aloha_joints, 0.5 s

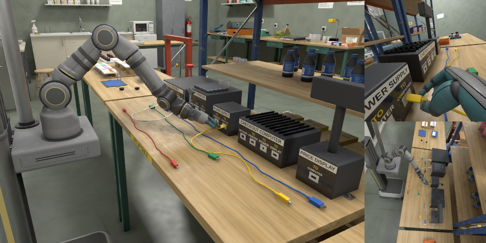R joints 6 39 -12 106 50 -31 42, 599 -226 43, 82 -5 -57, -4 -100 3, 0, tips 2 31 102, 14 49 105, 5 37 55. Torso joints 512. Base. Camera 24 -1088 444, 42 84 -35, 90 -44 0
[0.103, 0.678, -0.207, 1.845, 0.864, -0.546, 0.740, 0.00, 0.002, 0.031, 0.102, 0.014, 0.049, 0.105, 0.005, 0.037, 0.055, 0.512, 0.000, 0.000, 0.000]

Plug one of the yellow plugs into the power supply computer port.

[0.104, 0.673, -0.206, 1.853, 0.860, -0.548, 0.743, 0.22, 0.011, 0.019, 0.104, 0.013, 0.061, 0.105, 0.005, 0.036, 0.060, 0.512, 0.000, 0.000, 0.000]
